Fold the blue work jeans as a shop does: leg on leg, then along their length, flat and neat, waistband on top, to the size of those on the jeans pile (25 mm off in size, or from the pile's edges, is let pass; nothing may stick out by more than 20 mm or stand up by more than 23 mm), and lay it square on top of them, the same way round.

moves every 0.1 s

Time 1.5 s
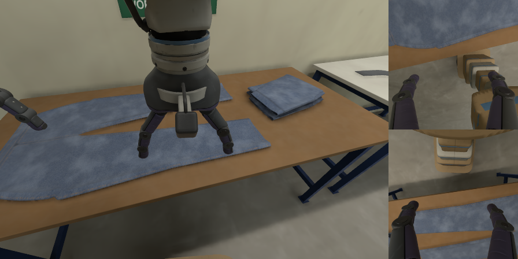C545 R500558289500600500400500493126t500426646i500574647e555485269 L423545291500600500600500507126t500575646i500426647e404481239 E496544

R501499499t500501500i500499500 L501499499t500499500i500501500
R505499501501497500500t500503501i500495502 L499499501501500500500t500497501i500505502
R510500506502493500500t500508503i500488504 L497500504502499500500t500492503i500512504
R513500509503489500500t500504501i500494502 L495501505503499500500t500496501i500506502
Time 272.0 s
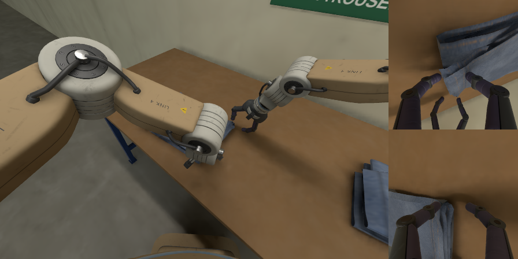C550 R550624359475591533569540439046t500468646i500531647e594536293 L518623329515580558430467563045t500531646i500470647e464536296 E503549

R510500492
R511499491
R511499489
R511497488
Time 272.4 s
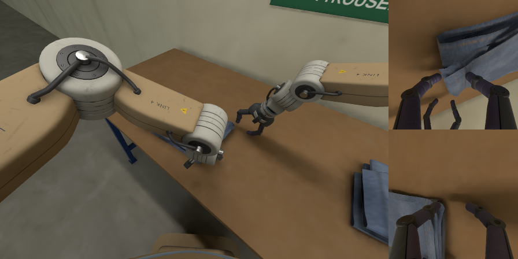C550 R555624355475591534569541440046t500468646i500531647e600535291 L518623329515580558430467563045t500531646i500470647e464536296 E503549

R509496488
R506495490
R502493494
R498491496499500500500
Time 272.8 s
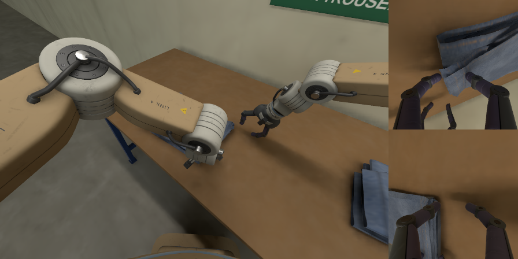C550 R558623352475591534569541440046t500468646i500531647e605534289 L518623329515580558430467563045t500531646i500470647e464536296 E503549

R496489496498499500500
R495487495497499501500
R494486495497499501500
R494484496497499501500
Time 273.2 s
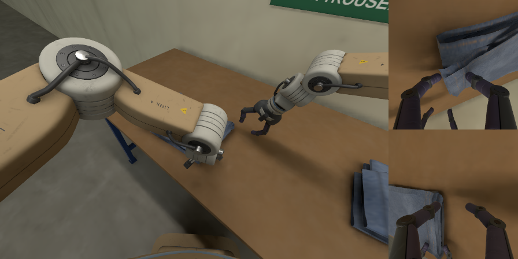C550 R556617350474592530569539439046t500468646i500531647e604530288 L518623329515580558430467563045t500531646i500470647e464536296 E503549

R496489496
R498495498
hold
R499499499
hold
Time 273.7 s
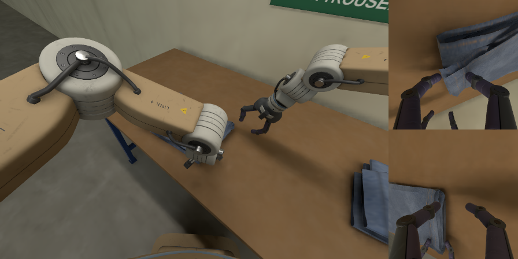C550 R555616350473592528569539439046t500468646i500531647e604529288 L518623329515580558430467563045t500531646i500470647e464536296 E503549

hold
hold
R498498498
hold
R499498499
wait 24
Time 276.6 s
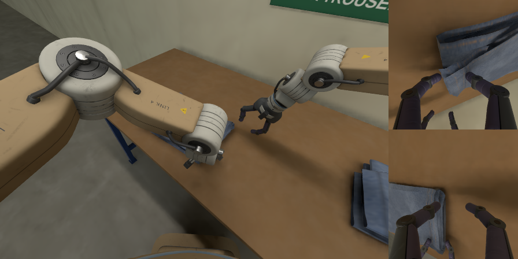C550 R555616350473592528569539439046t500468646i500531647e604529288 L518623329515580558430467563045t500531646i500470647e464536296 E503549

R498498498502500502500t500499500i500501500 L500502499501500501500t500501500i500498500e501509501
R497498497503500504500t500498500i500502500 L501505500502500501500t500502500i500497500e501515500
R496498497503499505500 L501506501502499501500t500502500e503514499
R495498497503499505500t500498500i500502500 L500505500e502511499
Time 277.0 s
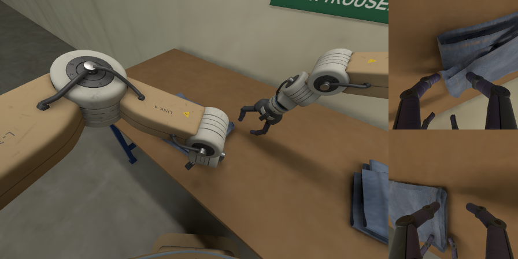C550 R554615350469590531567544441049t500467646i500532647e607530287 L518625330513579559430465562048t500533646i500468647e465540296 E503549

R495499496503499505500i500502500 L499504500501500501500
R495498497504500505500t500498500i500502500 L498501500t500499500i500501500
R495498497503500505500i500502500 L498500500500500500500
R495498497503499505500t500498500i500502500 L498500500
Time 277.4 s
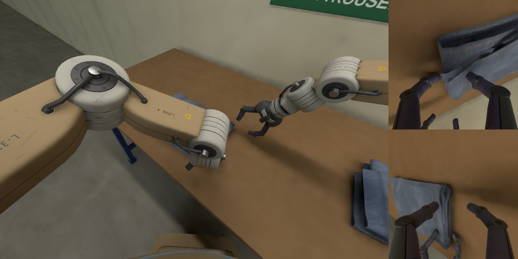C550 R552615349462586535564552443053t500465646i500534647e612532285 L518626330512579560430464562048t500532646i500468647e465542296 E503549

R495498497503499505500i500502500 L497500501501500500500t500491498i500513497
R495498496503499504500 L497500501502500501500t500480494i500529491e498508501
L498499500501500501500t500471489i500540482e497511501
R498498499500500501500 Lt500506502i500490503e495514501
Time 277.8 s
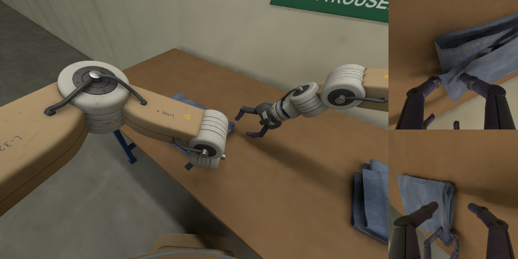C550 R551615348457582538562557446056t500464646i500536647e615534283 L518627331512578561431463561011t500517642i500490640e464544296 E503549

R498498499500500501500t500499500i500502500 L499499498500500501500t500511505i500481507e496513501
R497499498501500502500 L497499500502500502500t500512505i500479507e500510499
R497499497502500503500t500499500i500501500 L497499501503500503500t500507502i500491502
L498500500502500502500i500499500e501508499
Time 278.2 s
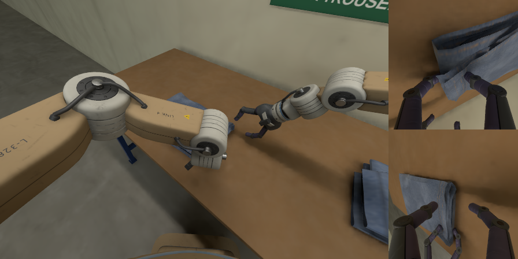C550 R550615347454580539560560447058t500463646i500537647e616536282 L517627331509578562432460561041t500530647i500472647e464548296 E503549

Lt500501500e497512500
R497499499501499501500t500498500i500501500 L497500500501500500500t500497499i500502500e495514500
R496499498501499502500 L496500501502500502500t500485495i500517495
R496498497502500503500t500498500i500503500 L497500501503500503500t500476492i500529489
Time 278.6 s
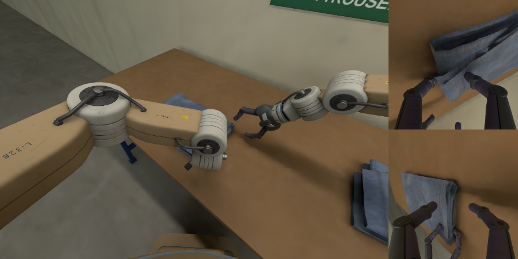C550 R549615347453579539559561448059t500462646i500537647e617537282 L517627332509577563432458560038t500529647i500475646e463553296 E503549

R495498496503500504500i500502500 L498499500503500503500t500471488i500538481
R495499496502499504500t500498500i500503500 L497499500503500503500t500483494i500523490
R495498497502499503500 L497500500502500502500t500482493i500521491
R495498497502499503500t500497500i500503500 L496501501501500501500t500478490i500525487e499506499
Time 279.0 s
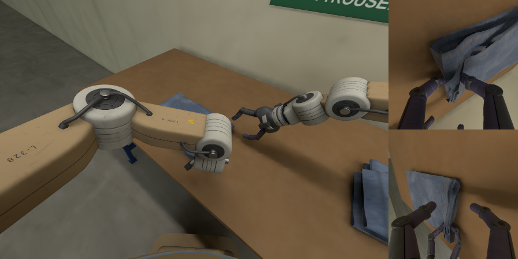C550 R547615346448575541556566450064t500460646i500540647e619539280 L516627333505575566434452558011t500517644i500489642e465553295 E503549

R494498497502499504500 L496501501501500501500t500475488i500530483e499509498
R495499497502499503500t500497500i500503500 L496501501502500502500t500472485i500534478e500509498
R495498497502499503500i500502500 L497501501502500502500t500470484i500536477e501507498
R495498497502499503500t500497500i500503500 Le499507499
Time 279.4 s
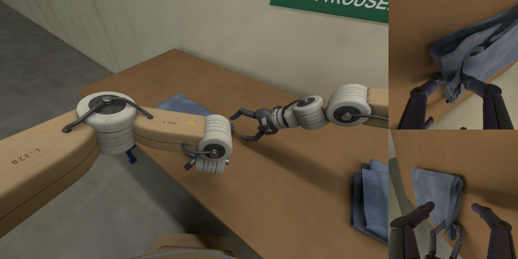C550 R545615346444571542554570453069t500457646i500543647e620541279 L515628333504573568435450558009t500516644i500490642e465556294 E503549

R495498497502499503500i500502500 L496500501
R495498498501499503500 L496501501i500536477
R496498499501500502500 Lt500471483
R498499499
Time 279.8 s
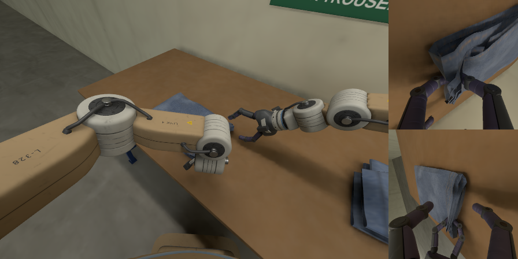C550 R543614345441568543551574455073t500455646i500544647e621542279 L515628334503573568436449557008t500515644i500490642e464557295 E503549

hold
hold
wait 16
L497498501
L497495502e500491502
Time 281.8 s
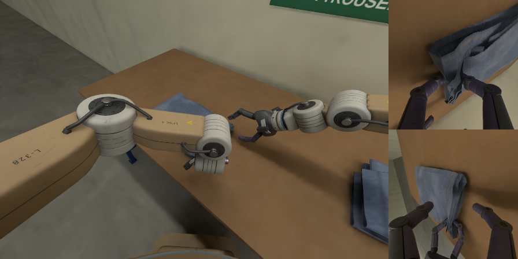C550 R543614345440567544551574455074t500455646i500544647e621543279 L515627334503573568436449557008t500515644i500490642e464557295 E503549

L497492502499500499500e498487504
L498489502498500498500e496488504
L498488503498500498500e494488505
L498487502499500498500e494487505
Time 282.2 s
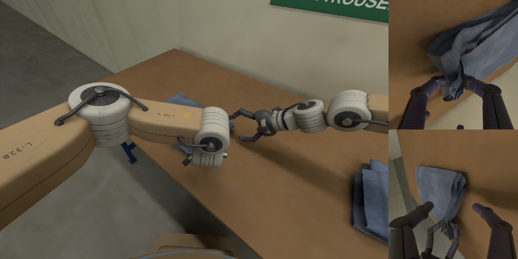C550 R543614345440567544551574455074t500455646i500544647e621543278 L514624335505574567435452558008t500515644i500491642e463552296 E503549

L497486503498500497500e493487504
L498485503498500497500e493486504
L498485503498500498500e494485504
L498485502498500498500e494484504
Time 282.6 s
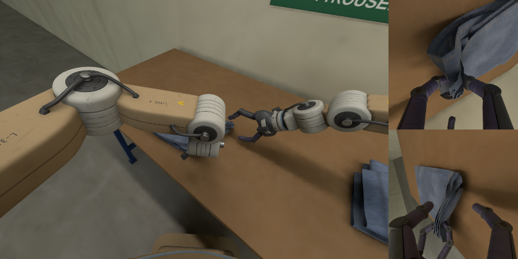C550 R543614345440567544551574455074t500455646i500544647e622543278 L514619337507576564433456560008t500515644i500491642e460546298 E503549

L498486502498500498500e494487503
L498487502498500498500e494487503
L498487502498500497500e493487502
L497488502i500536476e494489503
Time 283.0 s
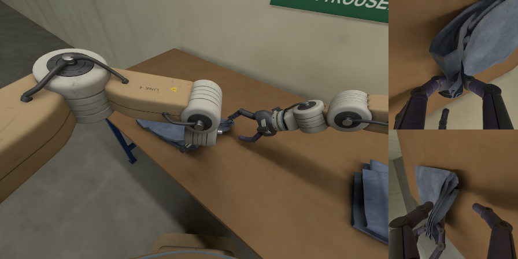C550 R543614345440567544551574455074t500455646i500544647e622543278 L513614338509578562432459561008t500515644i500491642e458539299 E503549

L498490501499500498500e496490502
L499492500e498491500
L498494500
hold
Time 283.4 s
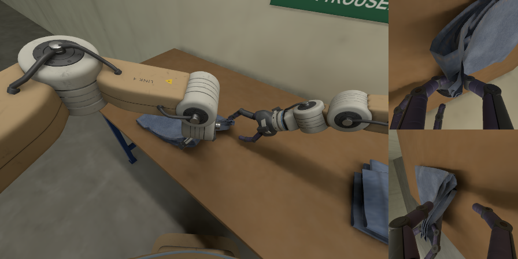C550 R544614345440567544551574455074t500455646i500544647e622543278 L513611339511578561431462561008t500515644i500491642e457536299 E503549

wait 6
Rt500499500i500501500
R496499500500499500500t500497500i500503500
R492500501500499501500t500495500i500506500
R491501503500499502500i500505500
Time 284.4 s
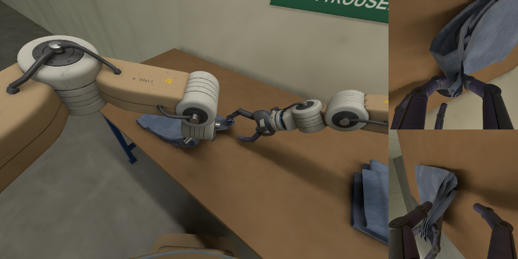C550 R542615345440567543551574456077t500453646i500546647e621543279 L513611339511578561431462561008t500515644i500491642e456536299 E503549

R492501503500499502500t500495500i500505500
R491501503501499502500t500497500
R491501504501499502500t500497500i500504500
R491502504501499502500
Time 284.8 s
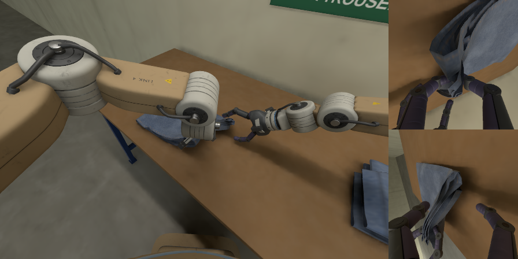C550 R539616347437565542549576457089t500447646i500552647e618545281 L513611339511578561431462561008t500515644i500491642e456536299 E503549

R491502504
R491503505500499501500
R490504505499498501500t500501500i500499500
R490504506
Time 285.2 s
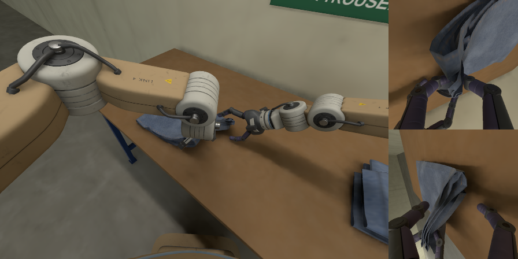C550 R535618350435564541548577457091t500446646i500554647e615548283 L513611339511578561431462561008t500515644i500491642e456536299 E503549

R491503506499499500500t500502500i500500499
R491502505t500509500i500489500
R491501505t500504500i500496500
R492501505500500500500t500510500i500484500
